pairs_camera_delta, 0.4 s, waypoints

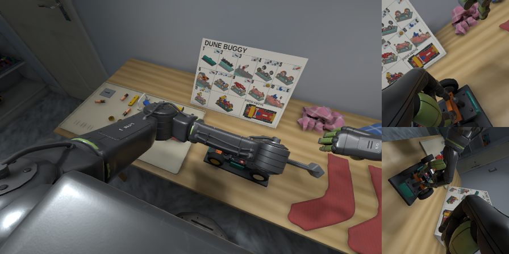R 419 68 521, 1 14 99, -94 -34 5, 0, tips 21 44 80, 17 48 124, 6 43 75, -10 40 66, -22 39 60. L 257 115 583, 9 61 79, -41 74 -53, 13, tips 15 -24 125, 16 -58 126, 7 -45 64, -10 -42 57, -22 -41 52. Base. Head 22 55. Camera 625, 0 -58 -82

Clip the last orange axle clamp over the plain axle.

R: position x=+0 y=+0 z=+0 thumb thumb_x=+0 thumb_y=+0 thumb_z=+0 index index_x=+0 index_y=+0 index_z=+0 middle middle_x=+0 middle_y=+0 middle_z=+0 ring ring_x=+0 ring_y=+0 ring_z=+0 little little_x=+0 little_y=+0 little_z=+0 | L: position x=+0 y=+1 z=+1 rotation rx=+0.1 ry=+0.1 rz=+0.0 grip=-13 thumb thumb_x=+0 thumb_y=-7 thumb_z=-1 index index_x=+1 index_y=+7 index_z=-2 middle middle_x=+0 middle_y=+0 middle_z=+0 ring ring_x=+0 ring_y=+0 ring_z=+0 little little_x=+1 little_y=+1 little_z=+1 | base forward=+0 left=+0 turn_left=+0.0
